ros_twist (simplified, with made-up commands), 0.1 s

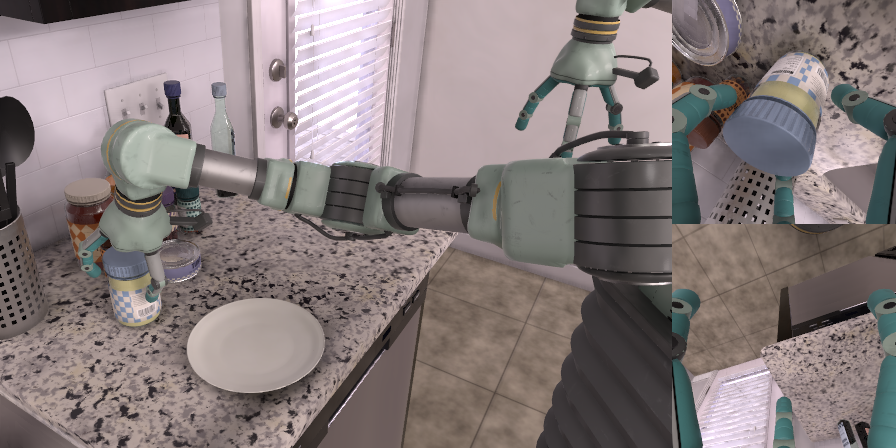R 452 31 284, 0 0 -100, 0 100 0, 142, tips 0 -82 147, 71 41 147, -71 41 147. L 432 706 94, 29 23 -93, -73 -57 -37, 89, tips 0 52 147, 45 -26 146, -45 -26 146. Camera -291 518 590, 85 -15 -51, -15 -99 3

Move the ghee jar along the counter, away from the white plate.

right_twist: {linear: {x: 0.000, y: 0.000, z: 0.000}, angular: {x: 0.00, y: 0.00, z: 0.00}}
right_gripper: {position: 0.142}
right_thumb: {thumb_x: 0.000, thumb_y: 0.000, thumb_z: 0.000}
right_index: {index_x: 0.000, index_y: 0.000, index_z: 0.000}
right_middle: {middle_x: 0.000, middle_y: 0.000, middle_z: 0.000}
left_twist: {linear: {x: 0.007, y: 0.005, z: -0.021}, angular: {x: 0.00, y: 0.00, z: 0.00}}
left_gripper: {position: 0.089}
left_thumb: {thumb_x: 0.000, thumb_y: 0.000, thumb_z: 0.000}
left_index: {index_x: 0.000, index_y: 0.000, index_z: 0.000}
left_middle: {middle_x: 0.000, middle_y: 0.000, middle_z: 0.000}
